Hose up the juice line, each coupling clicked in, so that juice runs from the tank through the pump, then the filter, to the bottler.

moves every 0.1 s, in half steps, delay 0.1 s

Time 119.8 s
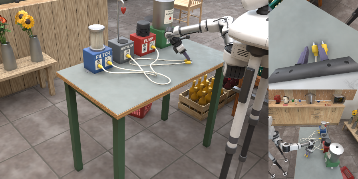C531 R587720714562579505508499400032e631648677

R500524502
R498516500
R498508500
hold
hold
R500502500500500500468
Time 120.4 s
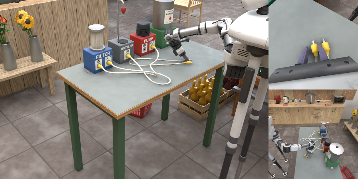C531 R587724714562578504507500400032e630651678

hold
hold
hold
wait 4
R500484500
R498462500498498500500
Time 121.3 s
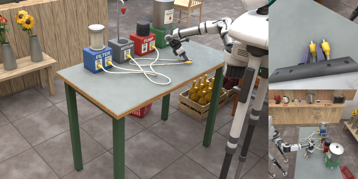C531 R587724715562578505507500400020e630651678

R492434501500482500500
R484422502500466500500
R472426504500450500500
R462442503500442500500
R452458505500438500500
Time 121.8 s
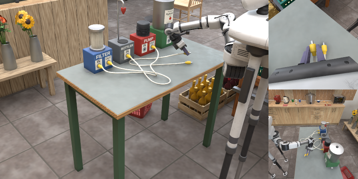C531 R584710715560579517527499404020e632642675

R444468504500438500500
R440480504498438500500e504492497
R436488503498438502500e511518509
R436496503500440502500e514524510
R434498503500438502500e514534512
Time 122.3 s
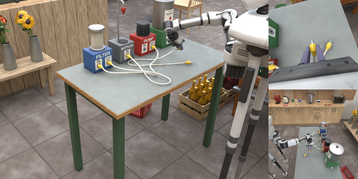C531 R571702716543579544573499432020e632638673

R434500503500438502500e514536512
R434500501500438502500e515528508
R434500501500438502500e513518504
R432500501500438500500e514536510
R434502503500438500500e520548513
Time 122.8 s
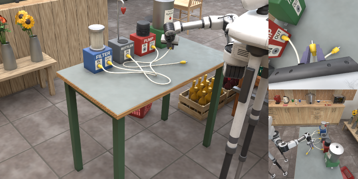C531 R554702716514579560598500478020e636644675

R434504503498438502500e519540509
R436506505498438502500
R436510507500438500500
R439518510500438500500
R439524514500440500500
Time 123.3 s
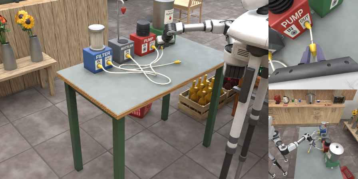C531 R538703717481579558595500531020e639653678

R442534520500446502500
R443540526500456502500
R455542526500472500500
R467536523
R484522514500498500500
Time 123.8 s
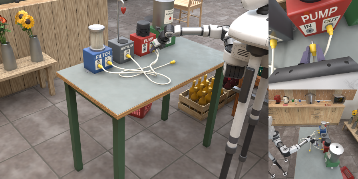C531 R524712723459579546574500567020e637663680

R493510505
hold
hold
hold
hold
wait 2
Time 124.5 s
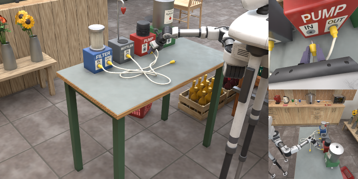C531 R522714725459579545574500567020e634665681

R502500500
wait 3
R491498511
R483498523
R477500527
R477502525
R479500525
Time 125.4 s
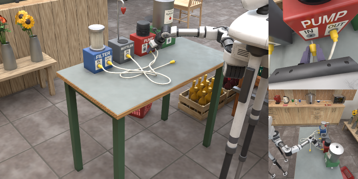C531 R519714728459579545574500567020e631665681

R479500523
R479500523
R479502525
R477502527
R476502530
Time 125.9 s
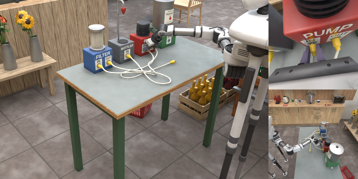C531 R515714733459580544574500567020e625666681

hold
R481502523
hold
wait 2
R488502516
R497502506
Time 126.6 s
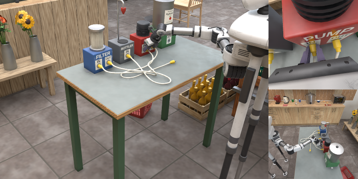C531 R514714733460581544574500567020e623666681

R500502502
R504502497
R504500497
hold
hold
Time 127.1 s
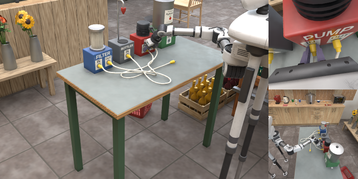C531 R514714733458579545574500567020e625666682

hold
R506500497500500500517
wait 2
R505500495
hold
R500500500
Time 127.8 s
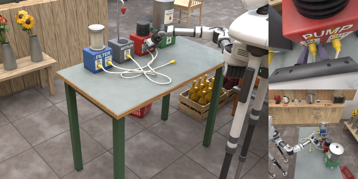C531 R515714733458579545574500567037e626666681

hold
hold
hold
R507486493
R516468486500502500500
R535448473500512500500
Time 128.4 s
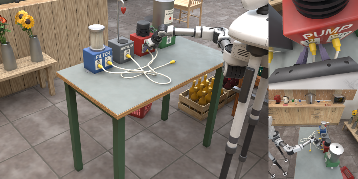C531 R515714733458579545574500567037e626666681

R547444463500524500495
R554452464500540500500
R550470469500552498500
R547484473500560498500
R547490473500560500500
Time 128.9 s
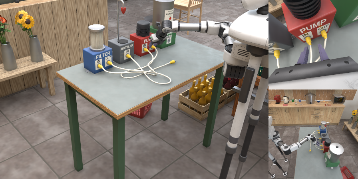C531 R526702725471579554588500547032e632656679

R549494475500560500500
R551498475500560498500e475476495
R549502473500560498500e471474494
R549502473500560500500e473482496
R551504475500560500500
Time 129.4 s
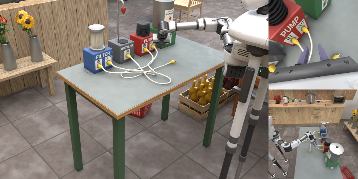C531 R538701718502579561600500497032e627649678

R549504475500560498500
R549508473500560498500
R547512473500558500500
R547520475500558500500e481492496
R545526476500558498500e479486495
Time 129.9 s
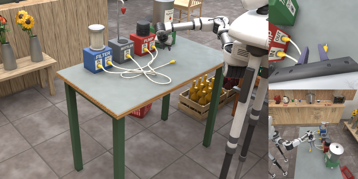C531 R550703712532579553586500449032e622649678

R539534476500554498500e479482493
R536546481500546500500e486496498
R524550487500530500500
R513546492498514500500
R503530495498504500500
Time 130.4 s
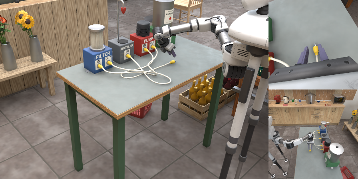C531 R560712707551578536558500418032e618647677

R502512500
R500502500
hold
hold
R500516500500502500500
R500530500500504500500
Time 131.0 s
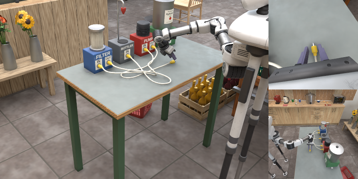C531 R560716706551579534556499417032e618649678

R500540500
R500536500e492506501
R500526500e490492497
R500512500e491484495
R500504500e495488497
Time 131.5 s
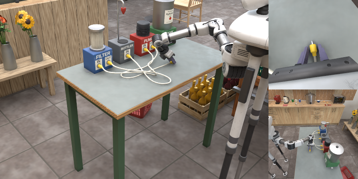C531 R560724706552579533555499416032e616652678

hold
hold
R500502500500500500468
hold
hold
hold
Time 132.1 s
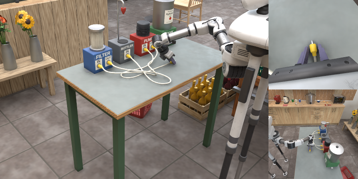C531 R560724706552579534554500416031e615650678

hold
hold
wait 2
R502484500
R502462502500498500500
R503432510500484500500
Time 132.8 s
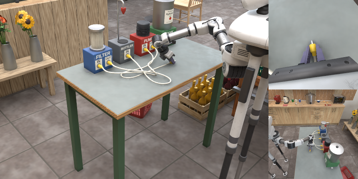C531 R560723706552579533555500416019e615650678

R505416522500468500500
R509418535500454500500
R513434549500446500500e571472488
R518456560500442500500e584500497
R519472568500440500500e591524502
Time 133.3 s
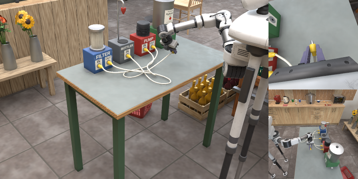C531 R562706712540579547576500435019e626639674

R522486574500440500500e593534499
R522494574500440500500e590532494
R522498576500440500500
R522498574500438500500
R522502576498438502500
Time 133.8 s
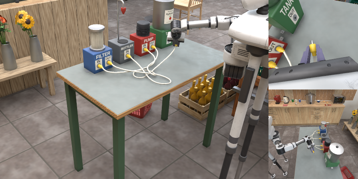C531 R567702730512579560598499481019e647645673

R522504576498438502500
R520506576500440500500
R516510574500440500500
R508518574500440500500
R502526572500440502500
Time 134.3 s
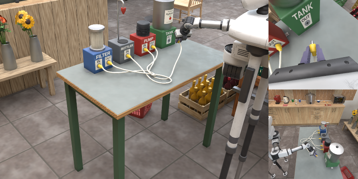C531 R573703749480579557594500533019e662654670

R493538570500448502500
R485546565500458500500
R479546551502474498500
R479538535
R486522516
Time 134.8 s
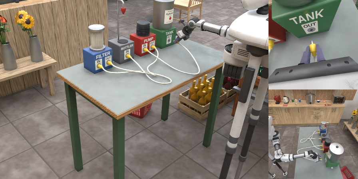C531 R571712766459579545574501567019e658668675

R495510505500500500500
hold
R500500500
hold
hold
R492498513
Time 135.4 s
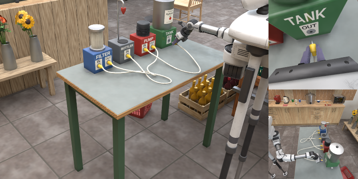C531 R569715768459579545574500567019e655670676

R485496524
R478498529
R480500529
R479500525
R481500523
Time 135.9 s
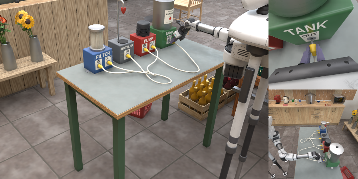C531 R565714774459579545574500567019e648671678

R479500523
R476500528
R476500528
R472502532
R474502530
